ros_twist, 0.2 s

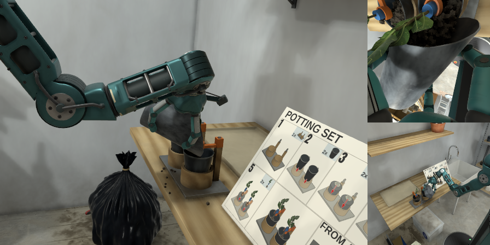R 525 -110 1057, 8 45 -89, -86 -42 -29, 102, tips 0 -74 150, 46 27 153, -44 25 153. Base. Camera -69 -717 1367, 68 66 -32, 71 -70 7

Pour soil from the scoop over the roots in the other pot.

twist: {linear: {x: -0.022, y: -0.059, z: -0.001}, angular: {x: 0.03, y: -0.02, z: 0.80}}
gripper: {position: 0.087}
thumb: {thumb_x: 0.000, thumb_y: 0.000, thumb_z: 0.000}
index: {index_x: 0.000, index_y: 0.000, index_z: 0.000}
middle: {middle_x: 0.000, middle_y: 0.000, middle_z: 0.000}
cmd_vel: {linear: {x: 0.000, y: 0.000}, angular: {z: 0.00}}
